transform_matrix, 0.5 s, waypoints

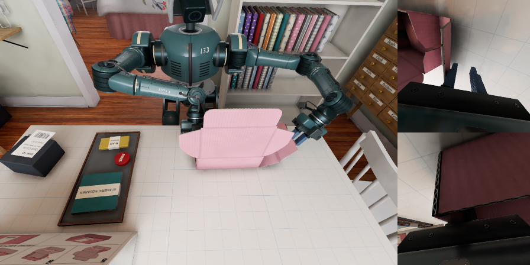R 493 22 27, 55 1 -83, 0 100 1, 10. L 477 376 51, 17 -52 -84, 7 85 -51, 29. Base. Camera 902 3 584, -67 4 -74, 3 100 3
right matrix: -0.833 0.000 0.553 0.493 0.004 1.000 0.006 0.022 -0.553 0.008 -0.833 0.027; gripper: 0.010
left matrix: -0.983 0.070 0.172 0.477 -0.030 0.854 -0.519 0.376 -0.183 -0.515 -0.837 0.051; gripper: 0.029
base: 0.000 0.000 0.000

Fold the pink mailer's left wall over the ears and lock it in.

right matrix: -0.823 -0.003 0.568 0.492 -0.001 1.000 0.004 0.022 -0.568 0.002 -0.823 0.020; gripper: 0.009
left matrix: -0.977 0.076 0.197 0.479 -0.027 0.881 -0.472 0.346 -0.210 -0.467 -0.859 0.094; gripper: 0.064
